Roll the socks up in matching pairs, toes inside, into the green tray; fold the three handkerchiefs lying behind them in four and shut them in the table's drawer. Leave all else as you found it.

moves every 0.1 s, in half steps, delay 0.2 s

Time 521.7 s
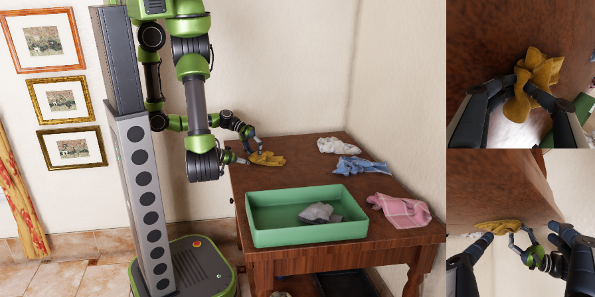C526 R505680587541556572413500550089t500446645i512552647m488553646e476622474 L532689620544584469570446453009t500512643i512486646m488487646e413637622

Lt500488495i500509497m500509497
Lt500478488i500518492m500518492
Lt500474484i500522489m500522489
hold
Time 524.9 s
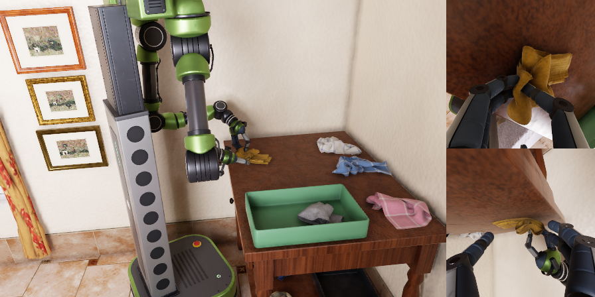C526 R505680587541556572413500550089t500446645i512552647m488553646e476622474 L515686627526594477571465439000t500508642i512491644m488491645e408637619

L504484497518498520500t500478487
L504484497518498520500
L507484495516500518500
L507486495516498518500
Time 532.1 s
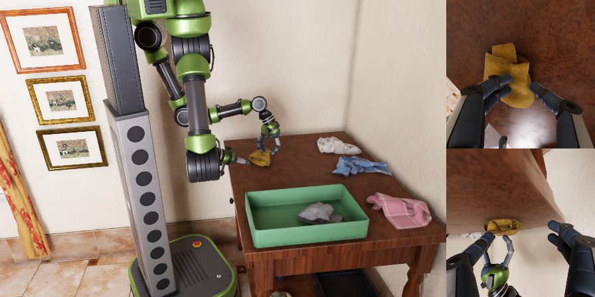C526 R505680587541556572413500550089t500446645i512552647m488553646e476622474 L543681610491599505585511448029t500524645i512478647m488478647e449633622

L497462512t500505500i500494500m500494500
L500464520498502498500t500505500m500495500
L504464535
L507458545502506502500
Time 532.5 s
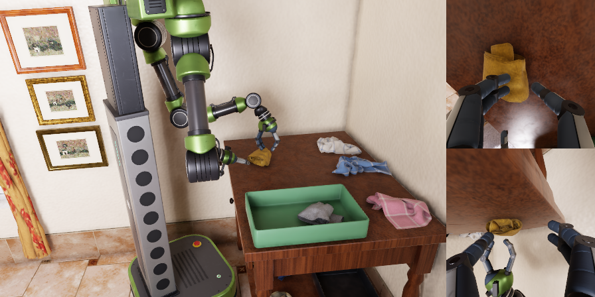C526 R505680587541556572413500550089t500446645i512552647m488553646e476622474 L543676610500600500585500448036t500527645i512474647m488474647e443634623

L507454555502506504500
L508452563503508504500
L510452570503508504500
R498498500t500496500i500504500m500504500 L509456574503508504500
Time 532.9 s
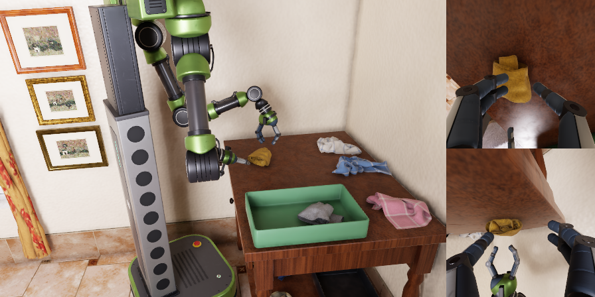C526 R505680587541556572413500550089t500446645i512552647m488553646e476622474 L544670617499600501584502445040t500529645i512472647m488472647e446634624

R502494500496500502500t500490500i500511500m500510500 L509458576504508502500
R508488503491500505500 L507462575504506502500
R518478504485500506500 L505464577506508501500
R523472507481500508500 L504468579506508501500
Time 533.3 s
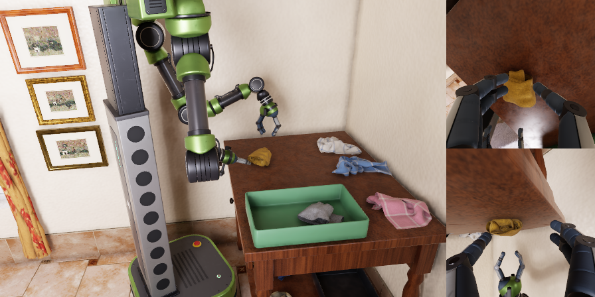C526 R506680587541557572413500550102t500440646i512559647m488559647e476622474 L546663628497600503581504442040t500529645i512472647m488472647e451632627

R529468510477502509500 L504470579506508499500
R533466512474502511500 L506470579506508499500
R535468514472502513500 L504474581506508499500
R536470517472502513500 L504474583506508499500
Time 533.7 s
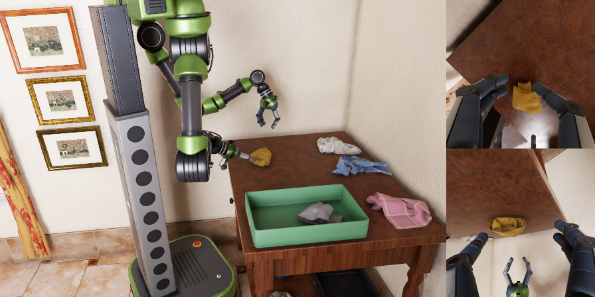C526 R509676588538565565413501550109t500436645i512563647m488562646e468623475 L547658640497600506579506439040t500529645i512472647m488472647e455630631

R536474518470502512500 L502480581506508499500
R536478518470502512500 L503482577
R536482520470502512500 L502486567504506498500
R536488520470502512500 L502490553
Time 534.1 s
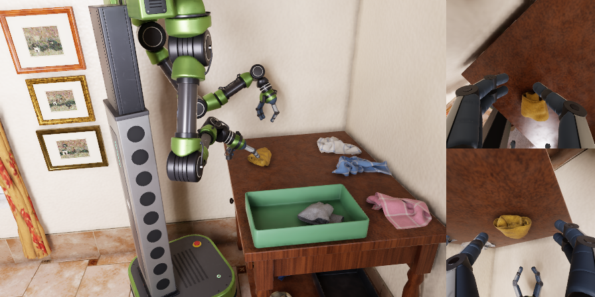C526 R515672590534577554414503551109t500436645i512563647m488562646e461627484 L548654653498600509576508436040t500529645i512472647m488472647e458628635

R535492524472502513500 L500494532
R537496527472502513500 L500496516502502500500
R538500535472504515500
R537504541472504515500 L498498502
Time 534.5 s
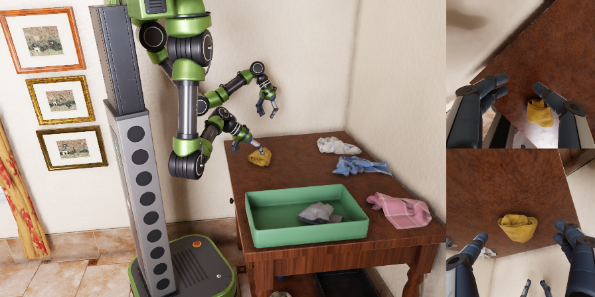C526 R521671594529587541414505551109t500436645i512563647m488562646e461633497 L549653661498599510575508434040t500529645i512472647m488472647e461627639

R537506547472504515500 L498498500
R536508551472504515500
R536510555472506515500
R534512554472506515500
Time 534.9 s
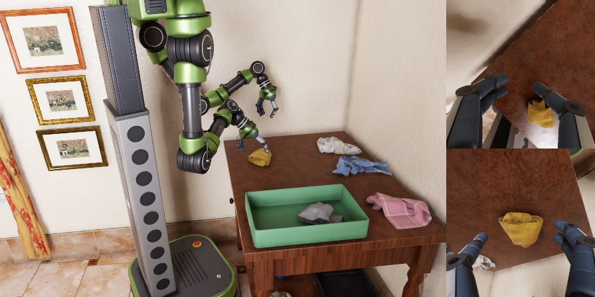C526 R527672599522594527415506552109t500436645i512563647m488562646e465636513 L549653662498599511575509434040t500529645i512472647m488472647e461627639

R532514552474504515500
R528516548474504515500
R525520541474504515500
R520524535476504515500
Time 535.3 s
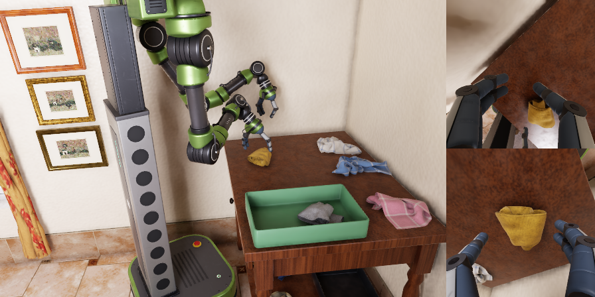C526 R532674608515598512415506553109t500436645i512563647m488562646e473637531 L549653662498599511575509434040t500529645i512472647m488472647e461627639

R517524526480502512500
R512520520485502510500
R507514511
hold
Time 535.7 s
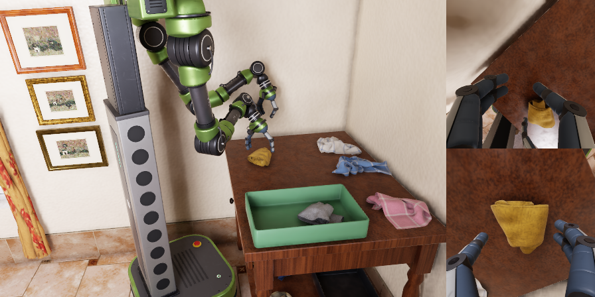C526 R535678613508600499416507554109t500436645i512563647m488562646e479635544 L549653662498599511575509434040t500529645i512472647m488472647e461627639

hold
hold
hold
hold
hold
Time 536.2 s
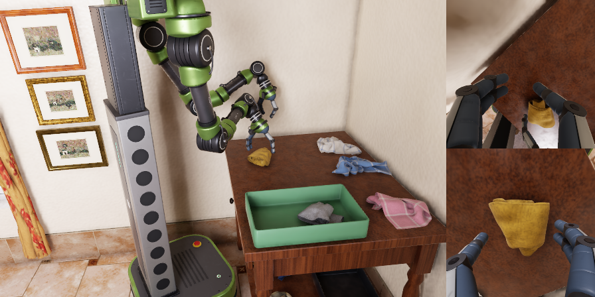C526 R536679614506600496416507554109t500436645i512563647m488562646e481634548 L549653662498599511575509434040t500529645i512472647m488472647e461627639

hold
R500500498 L500498496
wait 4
R502516504500500498500i500499500
R505534509498498498500
R505548509
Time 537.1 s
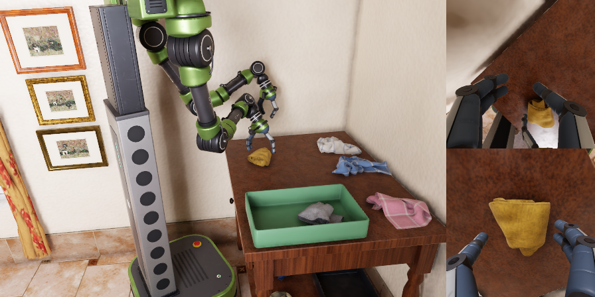C526 R536680614506600496416507554109t500436645i512563647m488562646e481634548 L549653662498599511575509434040t500529645i512472647m488472647e461627639

R503550506t500501500i500501500m500499500
R500544500t500505501i500498500m500496501
R498534500502500500500t500503500m500496500
R498520498t500506501i500496501m500495501
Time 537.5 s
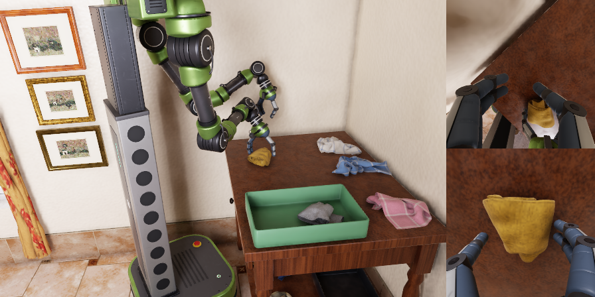C526 R537686615506600495416508553109t500437645i512562647m488562646e481634549 L549653662498599511575509434040t500529645i512472647m488472647e461627639

Rt500515501i500488501m500488501
Rt500502500i500496500m500498500
Rt500501499i500498499m500498499
Rt500499499m500500499
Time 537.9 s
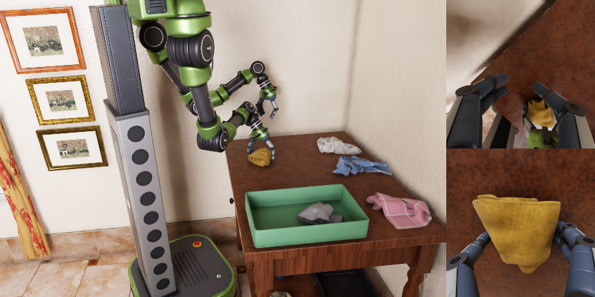C526 R537690615506600496416507553096t500444646i512558648m488556647e481634549 L549653661498599511575509434040t500529645i512472647m488472647e461627639

R498500498500500498500t500511500i500494500m500492500
Rt500524498i500483500m500482500
Rt500501500i500498500m500498500
Rt500503500i500497500m500496500
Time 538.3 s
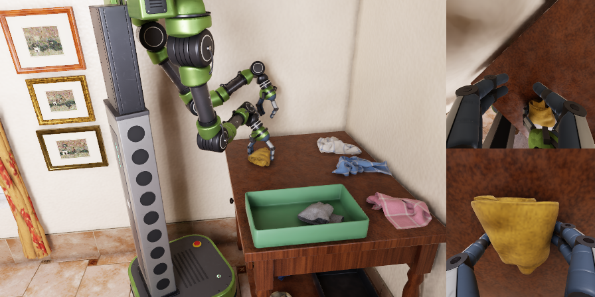C526 R537690615506600496416507553088t500448646i512555647m488552647e481634549 L549653662498599511575509434040t500529645i512472647m488472647e461627639

Rt500508499i500492499m500492499
R500500500498500500500t500509499i500492499m500492499
Rt500496500i500498500m500501500
hold
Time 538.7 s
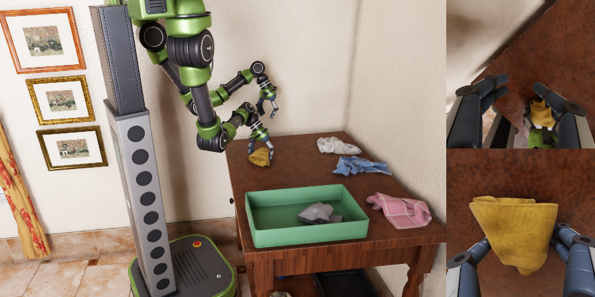C526 R537690615507600496416508553068t500459646i512546647m488543647e481634548 L549653662498599511575509434040t500529645i512472647m488472647e461627639

R498498498500500498500t500494500i500501500m500502500
Ri500499500
R498498498500500498500t500503500i500496500m500496500
Rt500507500i500495500m500495500
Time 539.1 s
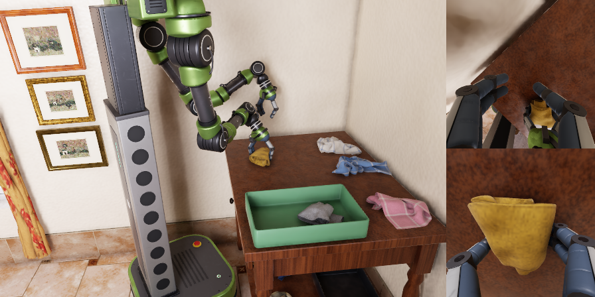C526 R537690615507600495416508553069t500457646i512543647m488543647e481634549 L549653662498599511575509434040t500529645i512472647m488472647e461627639

Rt500519497i500485498m500486498
R498500500498500498500t500531491i500476495m500476495
Rt500532489i500474494m500474494
Rt500520494i500481496m500481496
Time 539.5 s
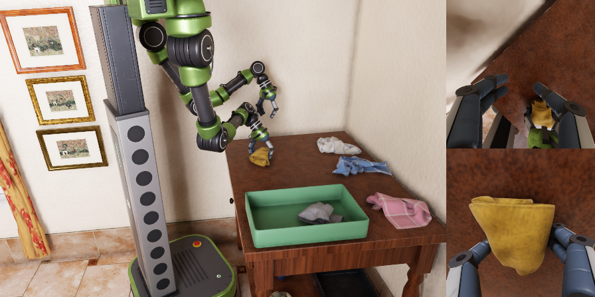C526 R537690615508600495416509553055t500465645i512537647m488536646e481634549 L549653661498599511575509434040t500529645i512472647m488472647e461627639

Rt500507499i500490499m500490499
Rt500499503i500498501m500498501
R500500498498500498500t500491504i500505502m500505502
Rt500485505i500511503m500511503
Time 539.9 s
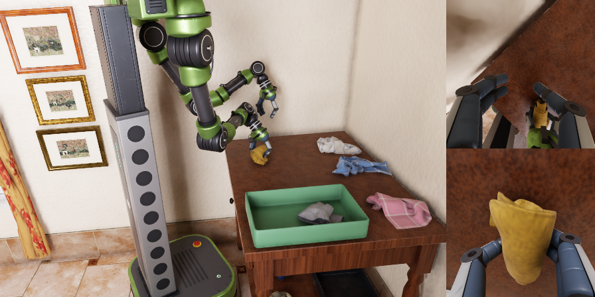C526 R537690615509599495416510553014t500487640i512518644m488517643e481634549 L549653662498599511575509434040t500529645i512472647m488472647e461627639

Rt500485504i500511502m500511502
Rt500487503m500509502
Rt500495501m500504501
Rt500499500i500501500m500501500
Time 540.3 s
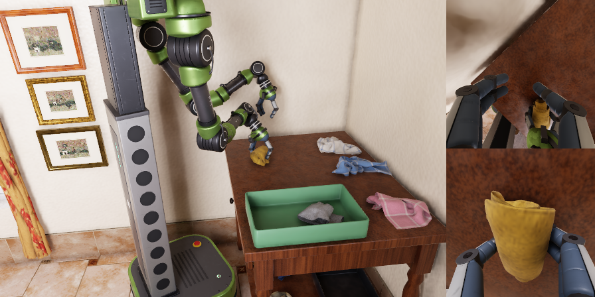C526 R537691615510599494416511553039t500472645i512528646m488527646e481634549 L549653662498599511575509434040t500529645i512472647m488472647e461627639

hold
hold
Rt500501500
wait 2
Rt500503499i500498500m500498500
Rt500515496i500489498m500489498
Rt500525491i500481495m500481495
Rt500526489i500479493m500479493
Rt500518493i500484495m500483495
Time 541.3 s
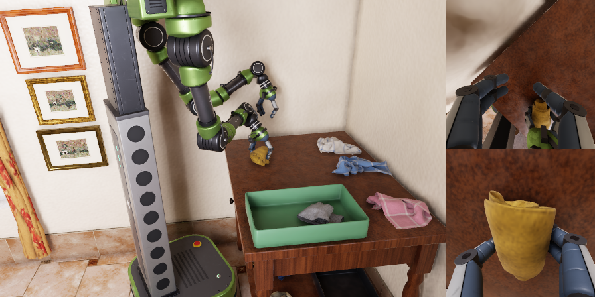C526 R537691615510599494416511553037t500473645i512527646m488527646e481634549 L549653662498599511575509434040t500529645i512472647m488472647e461627639

R498496498t500507499i500491499m500491499
R498492498t500505500i500494499m500493499
R498482498500500498500t500505500i500494499m500494499
R498472500t500503500i500496499m500496499
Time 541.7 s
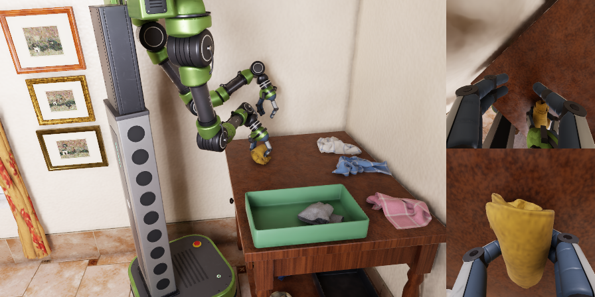C526 R537690615510599494416511553009t500489640i512515643m488515644e481634549 L549653662498599511575509434040t500529645i512472647m488472647e461627639

R498460500t500501501i500498500m500498500
R498452500500502498500t500499502i500499501m500499501
R498446498t500498502i500500501m500500501
R498440496498500498500
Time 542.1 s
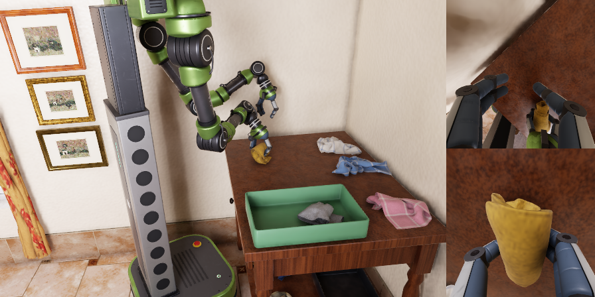C526 R537687615510599494416512553011t500487643i512515645m488515645e481634549 L549653662498599511575509434040t500529645i512472647m488472647e461627639

R499436490497500496500
R501432478497498494500i500499500
R501428460495496493500t500500501
R503424442495496491500
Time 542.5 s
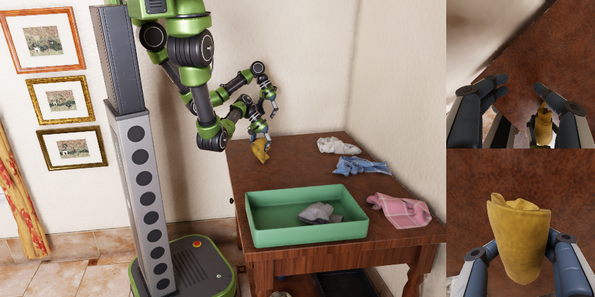C526 R537678615511599493416513553015t500484645i512517646m488516646e481634549 L549653662498599511575509434040t500529645i512472647m488472647e461627639

R503426426495494491500i500499500
R502432416495496491500
R503442410493496491500t500501499m500499500
R503452410
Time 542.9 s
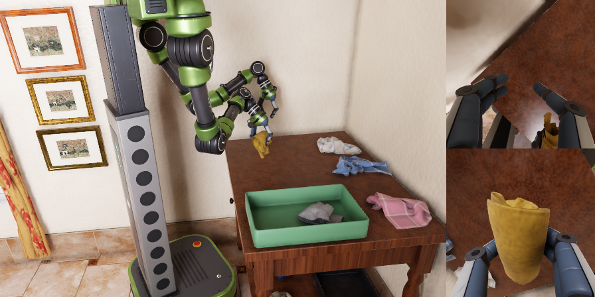C526 R538667608516598492416518551016t500483646i512517646m488516646e479635545 L549653662498599511575509434040t500529645i512472647m488472647e461627639

R503462412495502495500
R501468411496506498500
R499472411498510498500
R495474409498510498500
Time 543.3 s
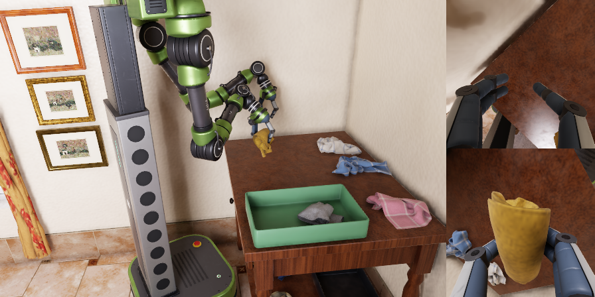C526 R538659594519598489416522549016t500484645i512517646m488516646e475637536 L549653661498599511575509434040t500529645i512472647m488472647e461627639

R493476406498512498500
R492478402498512498500
R492480400498512500500
R492482398498510500500
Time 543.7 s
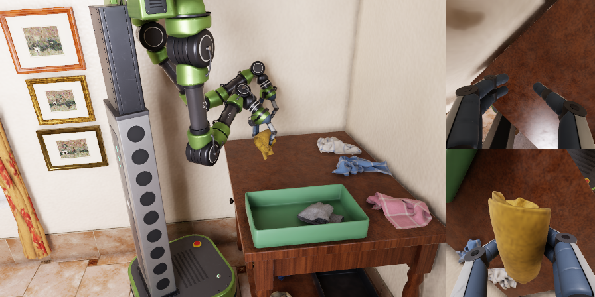C526 R538655580520597488419523553016t500484645i512517646m488516646e472637528 L549653661498599511575509434040t500529645i512472647m488472647e461627639

R492484398498510500500
R492486398500510498500
R492488398500512498500
R492490398498512498500
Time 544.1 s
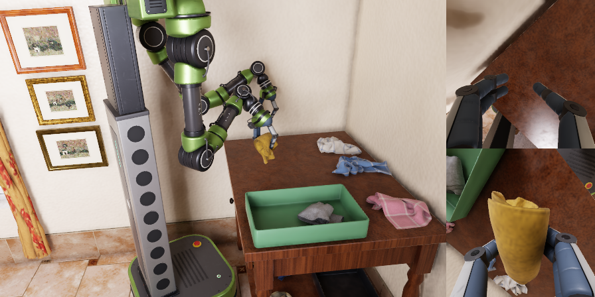C526 R537652564519597486422524558016t500484645i512517646m488516646e466637519 L549653661498599511575509434040t500529645i512472647m488472647e461627639

R494492399498512498500
R494494401498512500500
R496496399500516500500
R498498397502520502500
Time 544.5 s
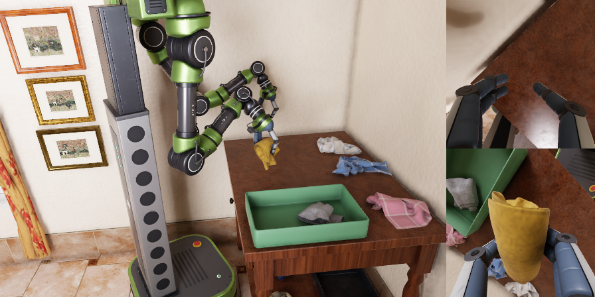C526 R536651549519597485426524563016t500484645i512517646m488516646e457636512 L549653661498599511575509434040t500529645i512472647m488472647e461627639

R499498395504524502500
R499500393504524502500
R499500391504524502500
R499502389504524502500
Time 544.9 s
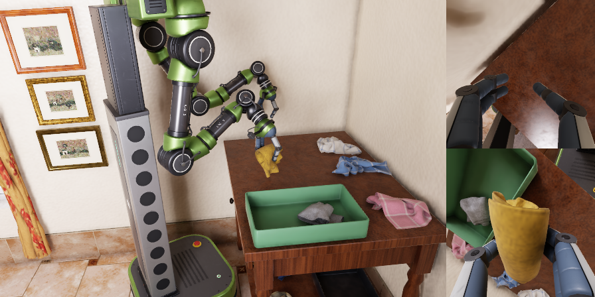C526 R536651533516597484432523570016t500484645i512517646m488516646e448634511 L549653661498599511575509434040t500529645i512472647m488472647e461627639

R500500401502522502500
R500500432
R498500464500508500500
hold
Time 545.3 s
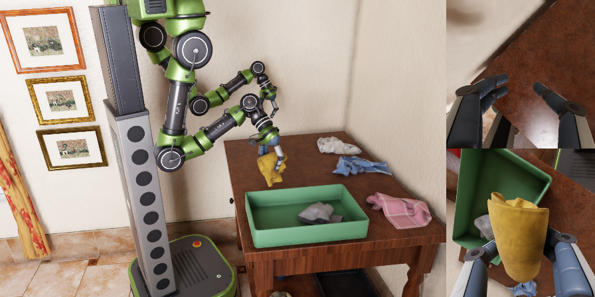C526 R537651516513598485441519578016t500484645i512517646m488516646e442633518 L549653661498599511575509434040t500529645i512472647m488472647e461627639

hold
hold
hold
hold
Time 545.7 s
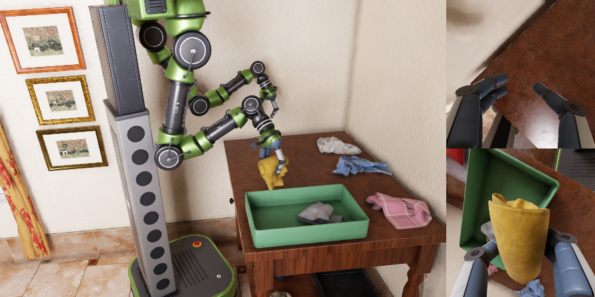C526 R537651512512598485444519580016t500484645i512517646m488516646e442633520 L549653661498599511575509434040t500529645i512472647m488472647e461627639

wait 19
B500500496
B500500483
B500500465
B500500449
L498498498 B500500438
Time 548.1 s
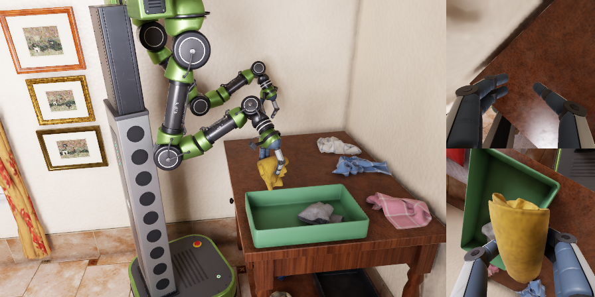C526 R536651510512598484445519581016t500484645i512517646m488516646e441633519 L551653659499599511573509433040t500529645i512472647m488472647e462627638

B500500433
B500500434
B500500442
B500500455
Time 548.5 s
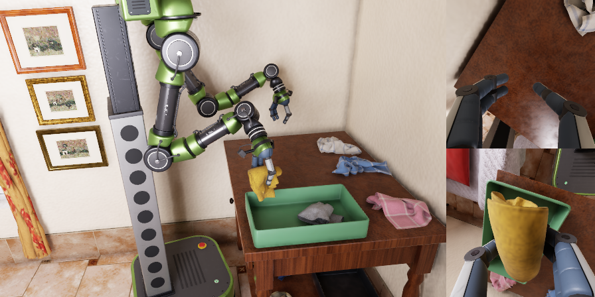C526 R525651492509598483459519589016t500484645i512517646m488516646e433633518 L565653637500599511561509421040t500529645i512472647m488472647e474627631

B500500471
hold
hold
hold
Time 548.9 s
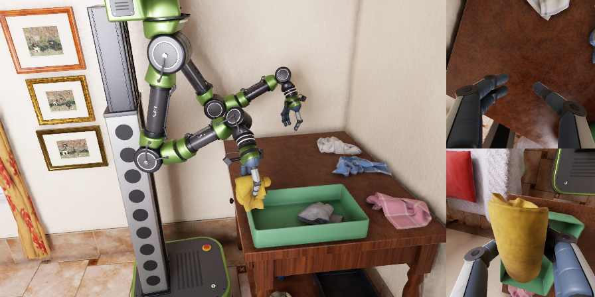C526 R514651480507598482472519594016t500484645i512517646m488516646e426633518 L573653618502599511550509414040t500529645i512472647m488472647e483627624

hold
hold
hold
hold
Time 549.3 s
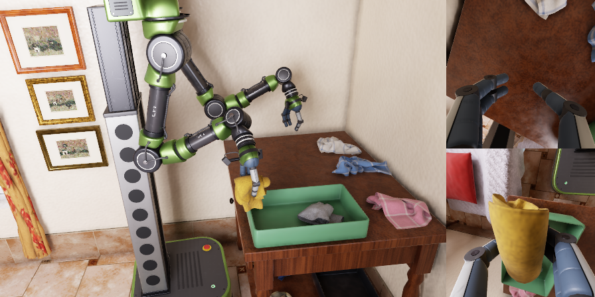C526 R514651480506598482472519594016t500484645i512517646m488516646e426633518 L573653618502599511550509414040t500529645i512472647m488472647e483627624

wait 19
R506498501
R515498503
R526500505502502502500
R532500508
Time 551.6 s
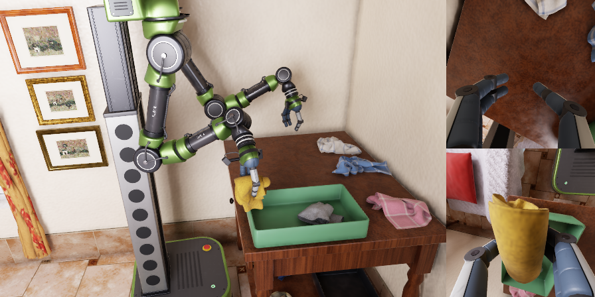C526 R514651480506598482472519594016t500484645i512517646m488516646e426633518 L573653617502599511550509414040t500529645i512472647m488472647e483627624

R540502508504504501500
R545504509504504501500
R549504510504504501500
R551506510506504501500
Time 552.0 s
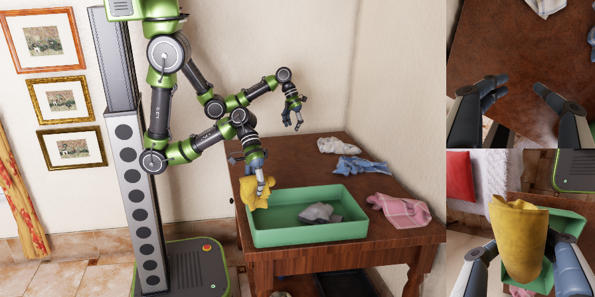C526 R519651481505598483473518595016t500484645i512517646m488516646e432635516 L573653617502599511550509414040t500529645i512472647m488472647e483627624

R551508510
R547510509506504501500
R542514508505504503500
R540514506505504503500
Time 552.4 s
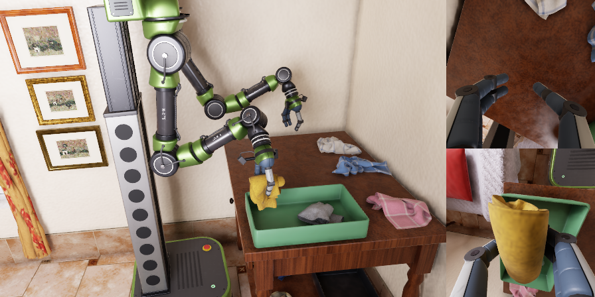C526 R527652482505599485475515596016t500484645i512517646m488516646e442636515 L573653617502599511550509414040t500529645i512472647m488472647e483627624

R538520506504502501500
R534528505
R532538506504500499500
R527544505
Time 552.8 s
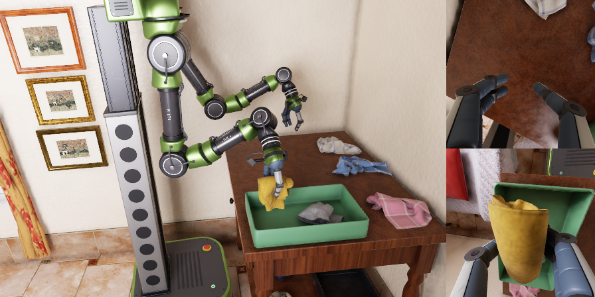C526 R533655483503599488476513596016t500484645i512517646m488516646e449637514 L573653617502599511550509414040t500529645i512472647m488472647e483627624

R523550503502500500500
R517552503
R509554502
R503554504
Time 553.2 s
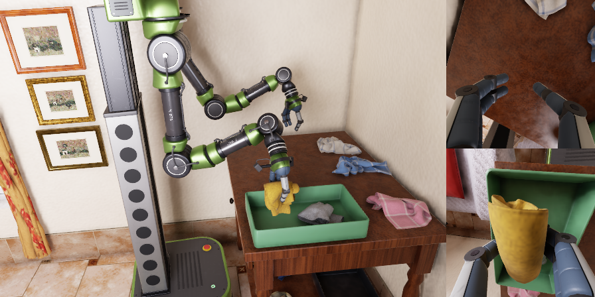C526 R538661484503599489477511597016t500484645i512517646m488516646e452637514 L573653617502599511550509414040t500529645i512472647m488472647e483627624

R499554504
R497552507
R495550513
R494548520
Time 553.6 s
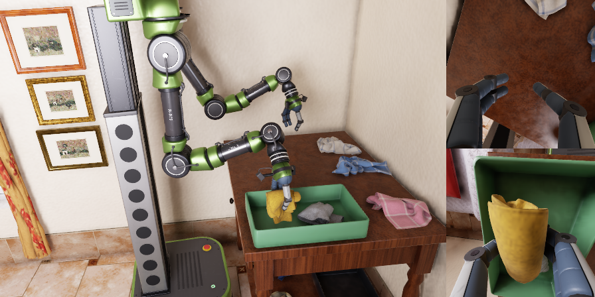C526 R540670484502599490477511597016t500484645i512517646m488516646e450637514 L573653617502599511550509414040t500529645i512472647m488472647e483627624

R491546526
R492546528
R492544528
R491542524
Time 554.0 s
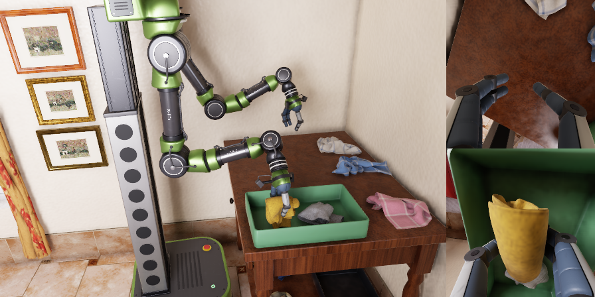C526 R539678487502599490477511597016t500484645i512517646m488516646e448637514 L573653617502599511550509414040t500529645i512472647m488472647e483627624

R492538522
R493534518
R495528515502500500500
R496522511
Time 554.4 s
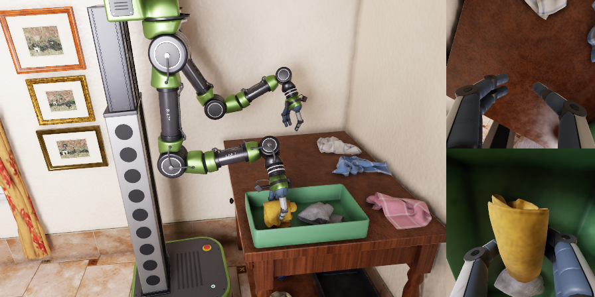C526 R538685491503599489477511597016t500484645i512517646m488516646e446637513 L573653617502599511550509414040t500529645i512472647m488472647e483627624

R497514507
hold
hold
hold
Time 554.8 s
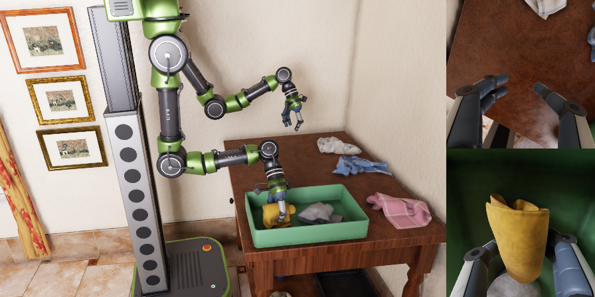C526 R538689493503599490477510597016t500484645i512517646m488516646e446637513 L573653617502599511550509414040t500529645i512472647m488472647e483627624

R498500500
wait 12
Rt500499500i500500501m500501500
Rt500497500i500502500m500502500
Rt500496500i500502500m500503500
hold
Rt500497501i500501500
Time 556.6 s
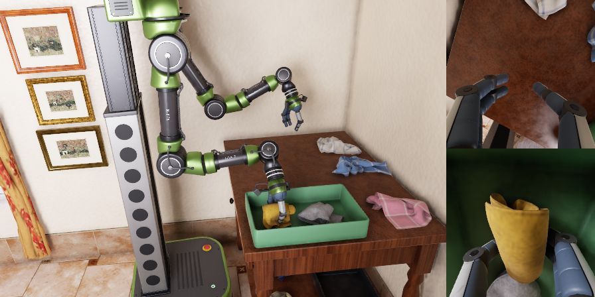C526 R538689493503599490477510597019t500482645i512518647m488518647e445637513 L573653618502599511550509414040t500529645i512472647m488472647e483627624

Rt500495501i500503500m500503500
R498498500
Rt500497500
Rt500500499
Rt500498500i500503500m500503500
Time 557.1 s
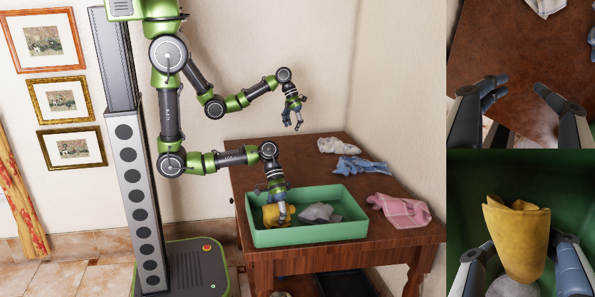C526 R538689493503599490477510597027t500477646i512521647m488521647e445637513 L573653617502599511550509414040t500529645i512472647m488472647e483627624

hold
R498498500
hold
Rt500497500i500503500m500503500
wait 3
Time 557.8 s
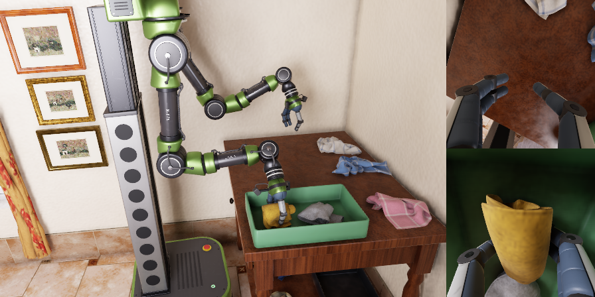C526 R538689493503599490477510597034t500474646i512525647m488525647e445637513 L573653617502599511550509414040t500529645i512472647m488472647e483627624

Rt500497500i500503500m500503500
R498496500
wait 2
Rt500497500i500503500m500503500
hold
